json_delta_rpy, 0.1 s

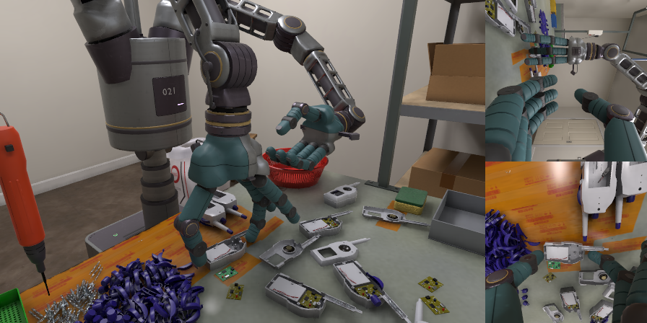R 774 -357 34, -1 -5 -100, 17 98 -5, 106, tips 0 -69 232, 37 164 207, 0 66 234, -37 164 207. L 718 -61 168, -12 -99 0, 0 0 100, 39, tips 0 35 231, 37 -33 234, 0 -33 234, -37 -33 234. Camera 1157 -752 415, -61 71 -35, 77 64 -2

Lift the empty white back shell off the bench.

{"right": {"position": {"x": 0.2, "y": 1.1, "z": -0.3}, "rotation": {"roll": 0.5, "pitch": 0.0, "yaw": 0.0}}, "left": {"grip": 0.20}}
